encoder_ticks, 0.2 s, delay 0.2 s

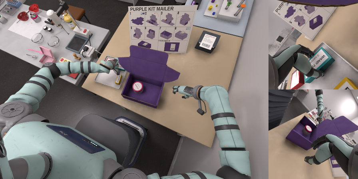R joints 44 71 -47 91 137 -72 -48, 462 -288 955, 1 8 -100, 16 98 9, 36, tips 13 15 105, 18 64 105, 4 64 105. L joints 53 43 -73 87 37 -67 101, 556 175 821, 10 1 -100, -99 -9 -10, 50, tips 12 -4 104, 18 -66 106, 3 -67 105. Torso joints 306. Base. Camera 223 -221 1623, 24 25 -94, 43 -89 -13
2549,2860,1514,3080,3611,1230,1504,36,13,15,105,18,64,105,4,64,105,2656,2534,1217,3037,2470,1285,3194,50,12,-4,104,18,-66,106,3,-67,105,306,0,0,2048

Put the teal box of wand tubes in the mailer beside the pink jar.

2547,2862,1515,3083,3611,1232,1504,36,13,15,104,18,64,105,4,64,105,2661,2652,1237,3254,2520,1226,3184,35,13,-17,104,18,-61,105,3,-62,105,307,0,0,2048
